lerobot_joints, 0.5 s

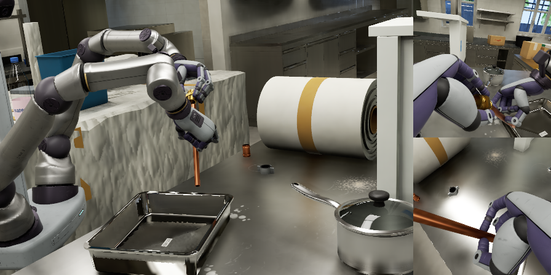R joints -8 37 53 9 73 21, 594 -155 1072, -35 60 -72, 91 4 -41, 0, tips 17 38 113, 24 63 115, 6 32 79, -11 28 70. L joints -29 29 72 23 29 4, 586 -73 1189, 2 -73 -68, -94 22 -26, 23, tips 16 -28 137, 24 -66 137, 5 -69 138, -13 -64 134. Camera 837 -1513 1472, -15 95 -27, 99 13 -9
{"right_j1.pos": -8.0, "right_j2.pos": 37.3, "right_j3.pos": 52.5, "right_j4.pos": 9.0, "right_j5.pos": 73.0, "right_j6.pos": 21.1, "right_grip.pos": 0, "right_thumb_x.pos": 16.8, "right_thumb_y.pos": 37.6, "right_thumb_z.pos": 113.4, "right_index_x.pos": 24.1, "right_index_y.pos": 62.6, "right_index_z.pos": 114.7, "right_middle_x.pos": 5.5, "right_middle_y.pos": 32.3, "right_middle_z.pos": 78.9, "right_ring_x.pos": -11.0, "right_ring_y.pos": 27.9, "right_ring_z.pos": 70.3, "left_j1.pos": -29.4, "left_j2.pos": 29.3, "left_j3.pos": 71.7, "left_j4.pos": 22.7, "left_j5.pos": 29.2, "left_j6.pos": 3.6, "left_grip.pos": 22, "left_thumb_x.pos": 16.2, "left_thumb_y.pos": -28.3, "left_thumb_z.pos": 136.9, "left_index_x.pos": 23.8, "left_index_y.pos": -66.3, "left_index_z.pos": 137.3, "left_middle_x.pos": 5.5, "left_middle_y.pos": -69.0, "left_middle_z.pos": 138.3, "left_ring_x.pos": -12.9, "left_ring_y.pos": -63.7, "left_ring_z.pos": 134.0}

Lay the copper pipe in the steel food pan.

{"right_j1.pos": -8.0, "right_j2.pos": 37.3, "right_j3.pos": 52.5, "right_j4.pos": 9.0, "right_j5.pos": 73.1, "right_j6.pos": 21.1, "right_grip.pos": 0, "right_thumb_x.pos": 17.1, "right_thumb_y.pos": 41.5, "right_thumb_z.pos": 110.2, "right_index_x.pos": 23.1, "right_index_y.pos": 55.5, "right_index_z.pos": 110.0, "right_middle_x.pos": 5.5, "right_middle_y.pos": 32.3, "right_middle_z.pos": 78.9, "right_ring_x.pos": -10.9, "right_ring_y.pos": 27.9, "right_ring_z.pos": 70.2, "left_j1.pos": -33.7, "left_j2.pos": 28.6, "left_j3.pos": 77.5, "left_j4.pos": 3.3, "left_j5.pos": 21.8, "left_j6.pos": 18.7, "left_grip.pos": 7, "left_thumb_x.pos": 17.2, "left_thumb_y.pos": -38.3, "left_thumb_z.pos": 134.9, "left_index_x.pos": 23.8, "left_index_y.pos": -61.2, "left_index_z.pos": 135.1, "left_middle_x.pos": 5.5, "left_middle_y.pos": -62.8, "left_middle_z.pos": 136.0, "left_ring_x.pos": -13.0, "left_ring_y.pos": -63.6, "left_ring_z.pos": 134.0}
